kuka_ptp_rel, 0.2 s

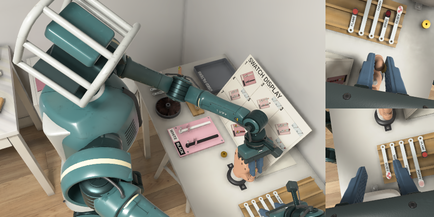R joints 86 46 -102 65 -52 74 -92, 534 -251 973, -12 52 -84, 98 22 0, 44. L joints 58 -5 -53 61 -130 83 -25, 542 -105 950, 11 -35 -93, -96 -27 -2, 17. Torso joints 469. Base. Camera 147 -567 1930, 9 62 -78, 99 -14 0

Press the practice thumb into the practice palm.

R: PTP_REL {A1 -0.08, A2 -0.15, A3 0.02, A4 -0.33, A5 0.07, A6 0.11, A7 -0.15}
L: PTP_REL {A1 -0.30, A2 -0.15, A3 -0.25, A4 -0.74, A5 -0.10, A6 -0.73, A7 -0.37}
L: GRIP(0.0)
